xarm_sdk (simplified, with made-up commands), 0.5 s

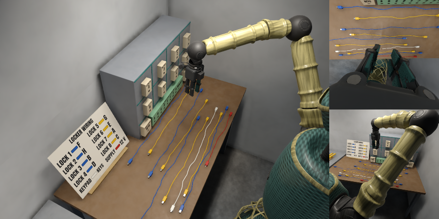R 689 -132 393, 2 0 -100, -24 -97 0, 32. Base. Camera 295 818 1265, 36 -61 -71, -86 -51 0
arm.set_servo_cartesian([689.0, -132.4, 393.1, -179.8, -1.1, -13.9])
arm.set_gripper_position(245)
base.move(0.0, 0.0, 0.0)

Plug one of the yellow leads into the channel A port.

arm.set_servo_cartesian([734.2, -225.1, 324.4, -179.9, -2.9, -31.7])
base.move(0.2, 0.0, 0.0)
